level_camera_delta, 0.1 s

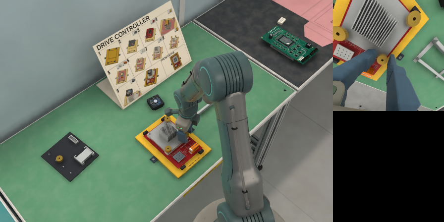R 88 1224 820, 5 99 10, 44 -11 89, 31. Base. Camera 1273, 0 80 60, 100 -1 0

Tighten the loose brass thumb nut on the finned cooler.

R493500501500445500500
